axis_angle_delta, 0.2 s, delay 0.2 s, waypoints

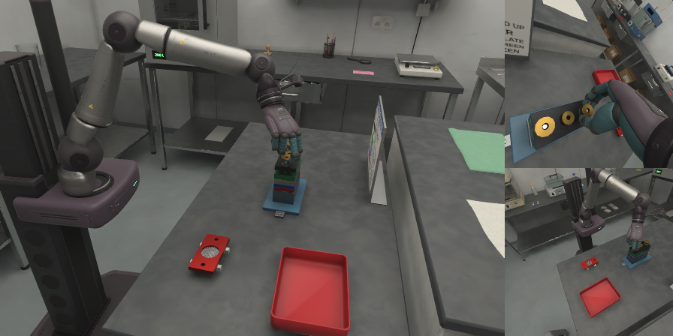R 629 12 145, 0 0 -100, 61 -79 0, 19, tips 18 30 124, 25 65 125, 7 65 125, -10 41 58, -21 41 52. Base. Camera 647 -813 573, -11 87 -49, 99 13 1

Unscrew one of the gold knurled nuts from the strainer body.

position: 0.0 0.0 0.0; rotation: 0.01 -0.01 1.00 29.7; gripper: 0.3; thumb: 0.1 3.1 -1.3; index: -0.3 -1.7 -0.6; middle: -0.1 -1.6 -0.7; ring: 0.0 0.0 0.0; little: 0.0 0.0 0.0
base: 0.0 0.1 0.0
